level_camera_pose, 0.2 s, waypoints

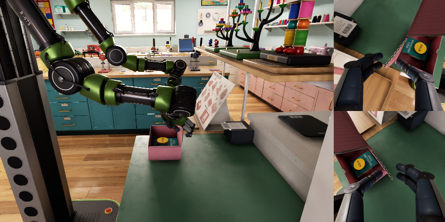R 57 355 723, 32 78 55, 85 2 -53, 30, tips 0 -24 145, 12 23 147, -12 23 147. L 63 355 1004, 28 77 -58, -93 6 -37, 30, tips 0 24 146, 12 -23 146, -12 -23 147. Base. Camera 514, -1 35 94, 100 1 0
R514589431532578555585502447030t500500500i500500500m500500500 L516589501528577442407506463030t500500500i500500500m500500500 B500500500

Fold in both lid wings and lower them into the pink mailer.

R514589431533577555585501447029t500502500i500497500m500497500 L515589501528577442407507463028t500497500i500502500m500502500
